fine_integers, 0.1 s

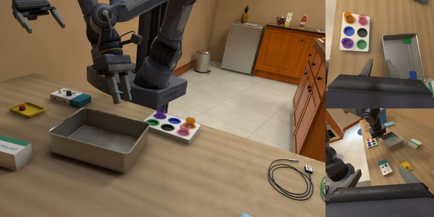R 445 -49 1051, -1 83 -56, 99 -6 -11, 110. L 471 342 919, 9 46 -88, 98 11 16, 40. Camera 955 786 1202, -77 -49 -42, -57 81 11
44466,-4929,105080,-17113,-15141,-7947,11000,47086,34172,91879,-18521,-21489,-6131,4001

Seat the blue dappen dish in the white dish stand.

44435,-4926,105090,-17111,-15151,-7954,11000,51104,33764,92007,-19462,-23933,-3611,4001
